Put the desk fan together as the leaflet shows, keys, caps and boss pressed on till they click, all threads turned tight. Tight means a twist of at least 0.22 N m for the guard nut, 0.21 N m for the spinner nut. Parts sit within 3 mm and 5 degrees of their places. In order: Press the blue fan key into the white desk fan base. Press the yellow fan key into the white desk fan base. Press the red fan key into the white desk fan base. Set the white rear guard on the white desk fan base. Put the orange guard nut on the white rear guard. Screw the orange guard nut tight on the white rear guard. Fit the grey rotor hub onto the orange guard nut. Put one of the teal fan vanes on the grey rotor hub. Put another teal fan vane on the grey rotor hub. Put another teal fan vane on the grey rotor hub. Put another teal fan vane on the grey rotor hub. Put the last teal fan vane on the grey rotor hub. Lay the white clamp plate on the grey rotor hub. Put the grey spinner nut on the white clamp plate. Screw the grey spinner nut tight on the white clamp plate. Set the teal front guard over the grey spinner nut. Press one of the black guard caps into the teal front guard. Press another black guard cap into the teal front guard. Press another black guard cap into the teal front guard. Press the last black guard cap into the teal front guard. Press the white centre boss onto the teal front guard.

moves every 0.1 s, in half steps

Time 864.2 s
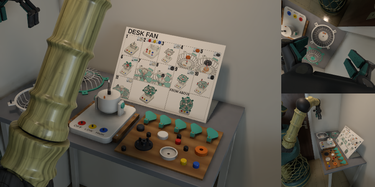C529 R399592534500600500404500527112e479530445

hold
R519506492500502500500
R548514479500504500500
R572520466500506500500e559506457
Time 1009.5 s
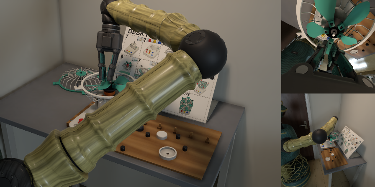C529 R475630519493590456599500485013e540576440

R502502499
R502510499
R500518500
R500520500
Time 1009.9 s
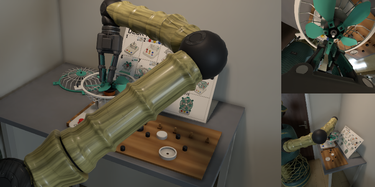C529 R476632519493590457599500485013e540576440

R500520500
R499520498
R500520500
R500512500
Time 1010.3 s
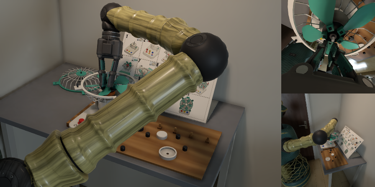C529 R476637518493590457599500485013e541578441

hold
hold
R500500500500500500510
R500500500500500500506
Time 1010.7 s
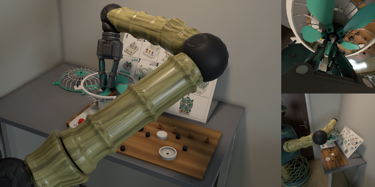C529 R476637518493590457599500485014e541578441

hold
hold
R497488499
R497470499
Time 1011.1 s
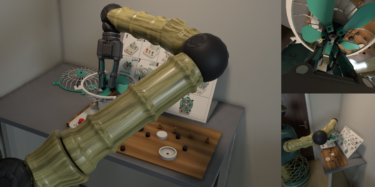C529 R476636518493590457599500485019e541578440

R513462486502512499540
R539466463508534498540
R565478443512554496540
R577486432513564495540e559538369
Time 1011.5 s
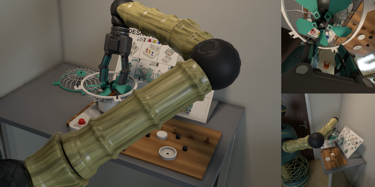C529 R484629511485592464593500462063e547578425

R576496430513566491500e558552362
R576502430512568489500
R574514431511570487500
R573532434510572485500
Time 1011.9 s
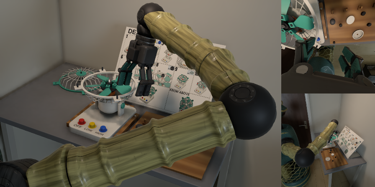C529 R501631496478596484561500421083e559591396

R568548436507572483500
R564558441504572482500
R559566446501572481500e522616422
R558572447501570481500e515626440
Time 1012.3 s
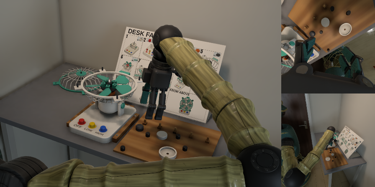C529 R515643483485599499510500401083e565614375

R556576447499570480500
R552574449495570482500
R540564460494558485500
R525554475494536489500
